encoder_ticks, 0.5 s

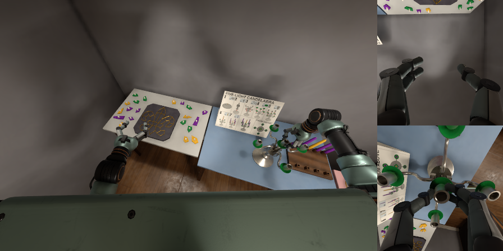R joints 2 55 80 55 -87 168, 415 -564 1030, 0 1 -100, -100 -7 0, 19, tips 0 -17 145, 12 17 146, -12 20 145. L joints -36 12 136 0 -24 -90, 450 243 1177, 96 -8 -25, 13 98 17, 68, tips 0 43 146, 12 -41 147, -12 -42 147. Torso joints 935. Base. Camera 120 -2 1683, 54 -1 -84, -2 -100 0
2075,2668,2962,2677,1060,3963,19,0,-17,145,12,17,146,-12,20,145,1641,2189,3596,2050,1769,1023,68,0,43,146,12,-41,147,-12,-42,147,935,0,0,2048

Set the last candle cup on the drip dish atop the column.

2062,2675,2972,2685,1070,3968,20,0,-19,145,12,19,146,-12,22,145,1641,2189,3596,2050,1769,1023,68,0,44,146,12,-41,147,-12,-42,147,935,0,0,2048
